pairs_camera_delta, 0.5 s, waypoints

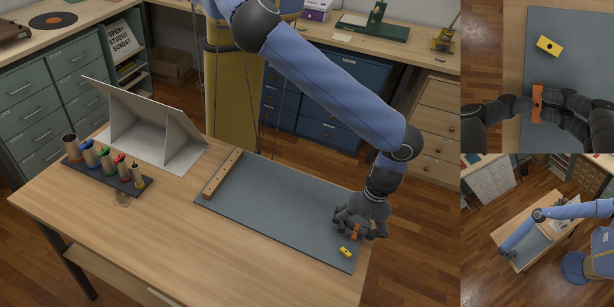R 377 240 970, -3 72 69, -89 -33 31, 9, tips 0 -16 157, 15 15 159, -15 15 159. Base. Camera 853, 3 -72 -70

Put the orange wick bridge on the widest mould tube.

position x=-66 y=-34 z=+0 grip=-9 thumb thumb_x=+0 thumb_y=+5 thumb_z=-1 index index_x=+0 index_y=-5 index_z=-1 middle middle_x=+0 middle_y=-4 middle_z=-1 | base forward=+0 left=+0 turn_left=+0.0
